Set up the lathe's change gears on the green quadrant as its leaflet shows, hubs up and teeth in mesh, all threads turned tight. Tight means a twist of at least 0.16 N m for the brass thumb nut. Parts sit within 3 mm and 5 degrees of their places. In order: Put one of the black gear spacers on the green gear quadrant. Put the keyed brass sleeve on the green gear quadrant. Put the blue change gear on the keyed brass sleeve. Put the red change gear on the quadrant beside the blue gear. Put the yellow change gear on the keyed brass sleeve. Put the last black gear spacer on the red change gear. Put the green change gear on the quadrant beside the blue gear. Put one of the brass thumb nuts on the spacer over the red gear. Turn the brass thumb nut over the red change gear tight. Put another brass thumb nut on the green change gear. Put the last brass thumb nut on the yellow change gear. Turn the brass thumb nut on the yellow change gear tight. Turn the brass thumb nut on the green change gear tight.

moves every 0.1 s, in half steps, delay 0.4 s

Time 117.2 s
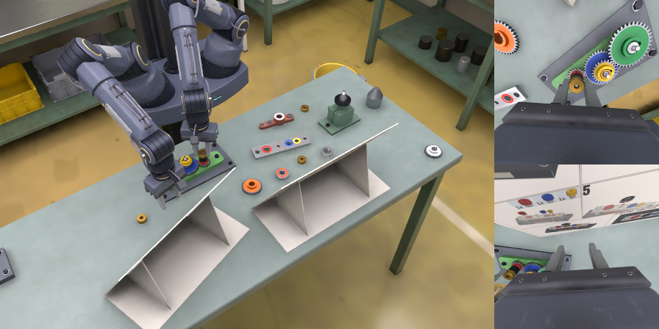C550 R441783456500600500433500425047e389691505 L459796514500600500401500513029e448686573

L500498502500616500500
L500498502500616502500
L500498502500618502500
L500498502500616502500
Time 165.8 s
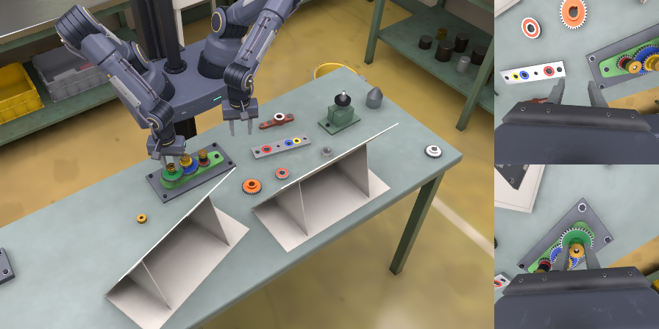C550 R435795498500600500403500526029e390676521 L491783525500600500401500490045e529688584

R502502504500618500500
R502502504500618500500
R502502504500618500500
R502502504502618500500e565486529
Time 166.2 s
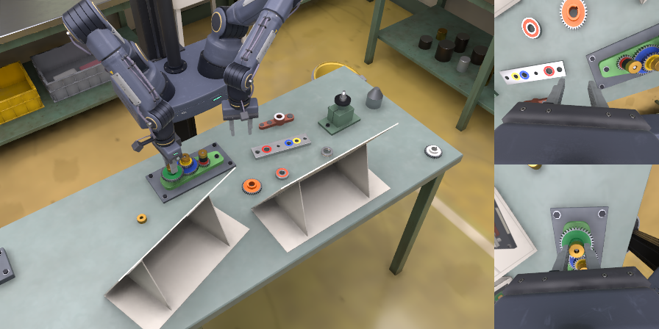C550 R435795498500600500456500590029e395673524 L491783525500600500401500490045e529688584

R502502504502616500500e588486541
R502502504500606502500
R502502504500584502516
R502502502500552500500
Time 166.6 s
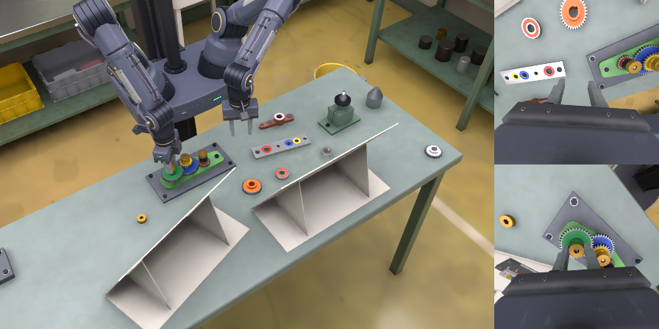C550 R435795498501600500539500592029e404671528 L491783525500600500401500490045e529688584

hold
hold
hold
hold
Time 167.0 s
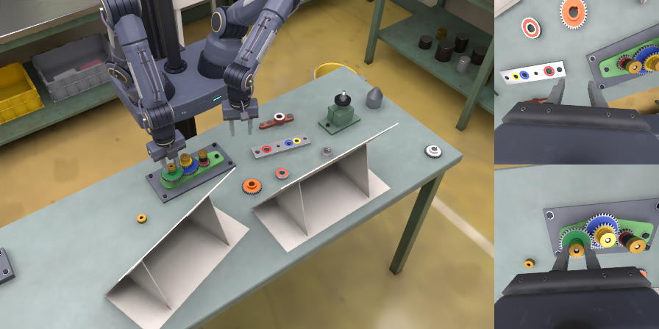C550 R435795498500600500588500547029e420669537 L491783525500600500401500490045e529688584

R498498504
hold
hold
hold
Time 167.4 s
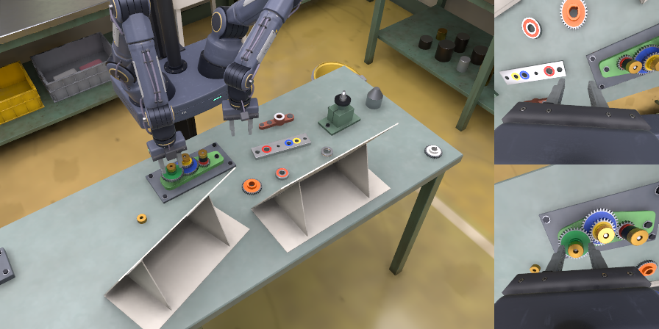C550 R435795498500600500590499544045e421670537 L491783525500600500401500490045e529688584

hold
hold
R498500500
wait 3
R500496502500472500500e515502508
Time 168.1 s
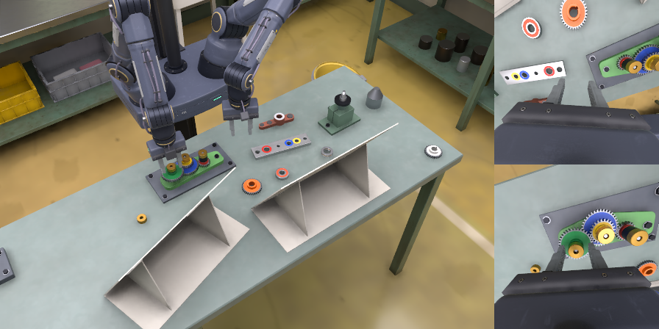C550 R435795498500600500590499543045e421670537 L491783525500600500401500490045e529688584

R500494502500440500500e515500510
R500496502500412500500
R498498502500396500500
R498500502500386500500
R498498502500384500500
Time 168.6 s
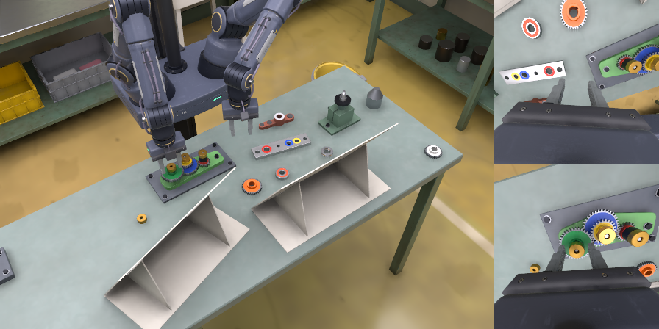C550 R435795498501600500583499555045e422670538 L491783525500600500401500490045e529688584

R500498502500382500500
R500498502500384500500
R500500502500382500500
R500498502500382498500
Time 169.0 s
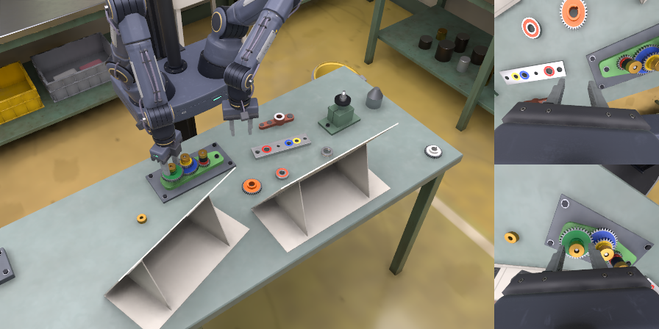C550 R435795498500600501522500598045e415669534 L491783525500600500401500490045e529688584

R500498502500382498500
R498498502500384500500
R498500502500384500500
R500500502500382500500
